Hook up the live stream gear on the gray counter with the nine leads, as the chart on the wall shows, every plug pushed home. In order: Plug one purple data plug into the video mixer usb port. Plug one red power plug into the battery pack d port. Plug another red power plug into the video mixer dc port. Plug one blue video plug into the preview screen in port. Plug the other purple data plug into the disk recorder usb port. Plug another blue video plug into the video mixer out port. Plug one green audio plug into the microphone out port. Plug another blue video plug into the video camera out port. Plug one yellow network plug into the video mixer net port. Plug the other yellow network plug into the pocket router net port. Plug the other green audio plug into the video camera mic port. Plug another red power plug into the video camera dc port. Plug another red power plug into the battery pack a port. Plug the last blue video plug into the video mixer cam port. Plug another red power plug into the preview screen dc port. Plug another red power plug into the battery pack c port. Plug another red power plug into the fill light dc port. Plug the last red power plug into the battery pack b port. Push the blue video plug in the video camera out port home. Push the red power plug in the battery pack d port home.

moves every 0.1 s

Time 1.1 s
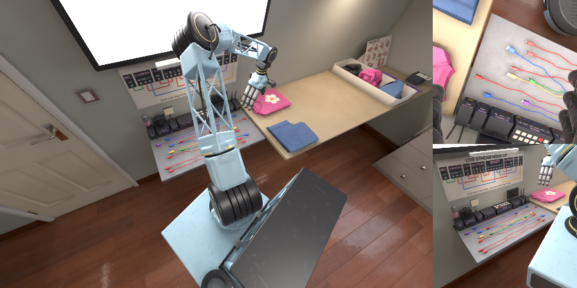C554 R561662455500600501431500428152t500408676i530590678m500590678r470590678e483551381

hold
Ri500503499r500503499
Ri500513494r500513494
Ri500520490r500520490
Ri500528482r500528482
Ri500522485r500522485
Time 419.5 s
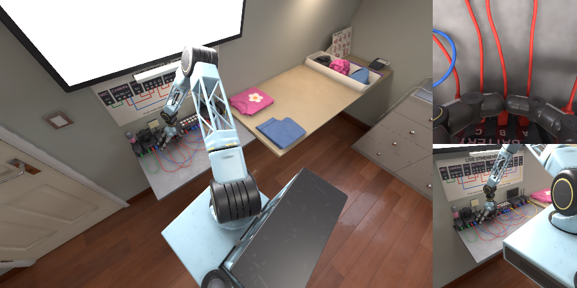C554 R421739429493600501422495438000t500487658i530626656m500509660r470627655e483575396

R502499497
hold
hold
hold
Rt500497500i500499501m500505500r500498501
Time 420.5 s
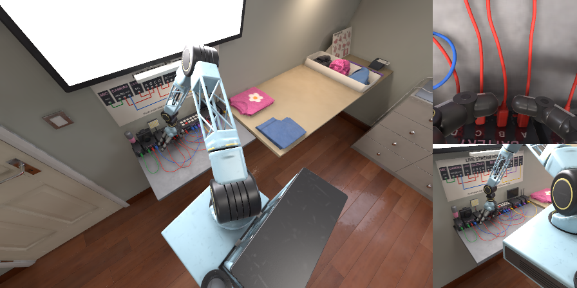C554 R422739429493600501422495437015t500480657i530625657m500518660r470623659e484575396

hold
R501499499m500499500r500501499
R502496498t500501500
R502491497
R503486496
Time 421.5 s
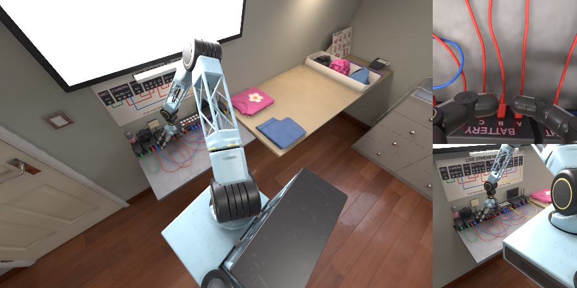C554 R423732426493600501422495437013t500481657i530625657m500517660r470625657e486568393

hold
R505489495t500497500m500502500
R510477490500501499500t500494500m500506500
R515467484500502497500t500491500m500509500
R518467480500503496500t500489501m500511500
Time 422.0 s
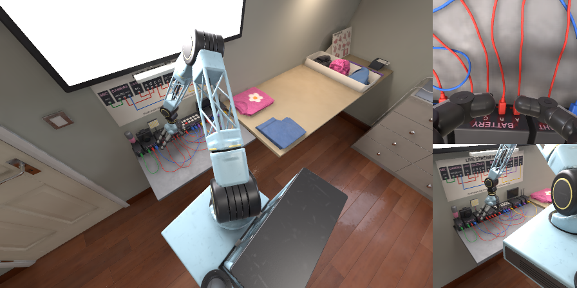C554 R427722422495600501421497438025t500475658i530625657m500523660r470625657e488561389

R520471479499503495500t500488500m500512500
R520475479499502496500t500487504m500512504
R518481481499502497500t500487509m500512509
R515486484t500489513m500512514
R509493491t500488515m500507513
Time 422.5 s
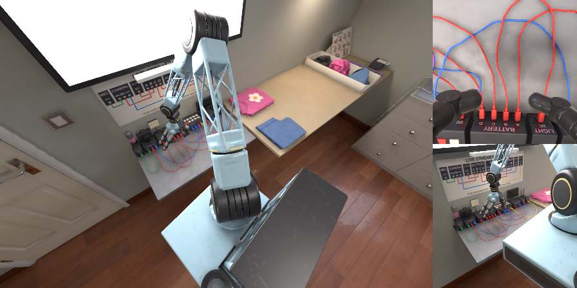C554 R436712412499600501419500441061t500458667i530625657m500542671r470625657e490547380

R504497497t500488511m500510510
Rm500507505
hold
hold
hold
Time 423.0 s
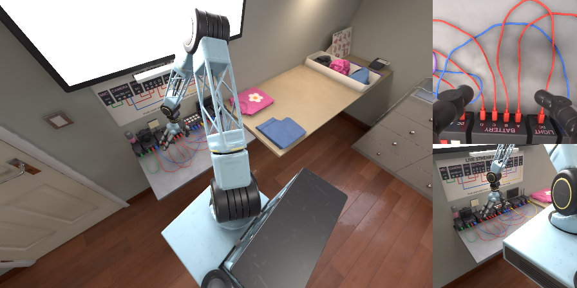C554 R437712412500600500419500441081t500446677i530625657m500550678r470625657e491546379

hold
hold
R495492508496500497500
R489484517492500493500
R486480524487500490500
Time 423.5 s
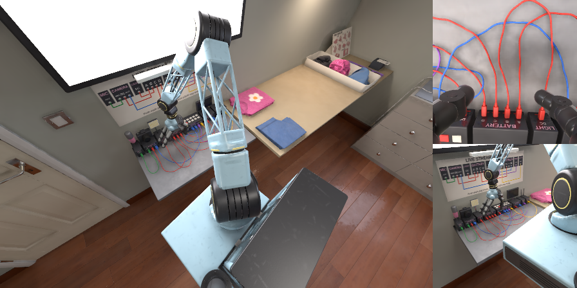C554 R434708416505600494419501441080t500447676i530625657m500550678r470625657e492548381

R486481522485501489500
R487482520487501491500
R489484516491500494500
R493490510495500497500
R500500500500500500500
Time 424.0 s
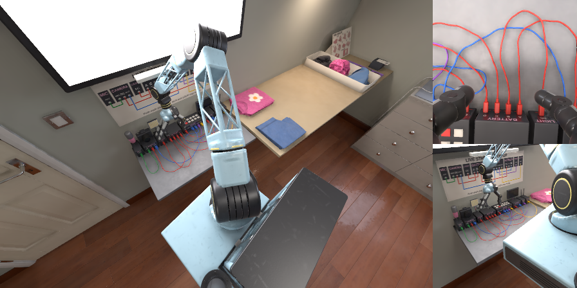C554 R431702422515597479419500441080t500447676i530625657m500550678r470625657e490557387

hold
hold
hold
hold
R498503503507500505500
R496505506515500510500
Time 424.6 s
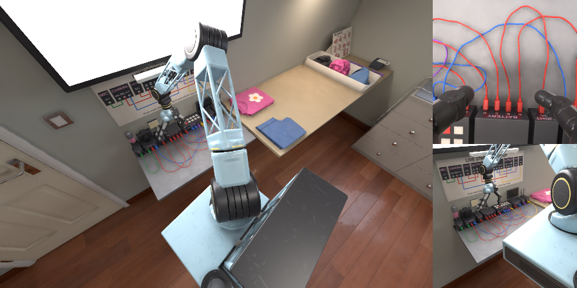C555 R430703423512598484419500441080t500447676i530625657m500550678r470625657e491556386

R497506506521500515500e516474485
R497505505522500516500e518475485
R497506505520500516500e505477483
R495505504517500513500e487478479
R496502502511500508500e485485484
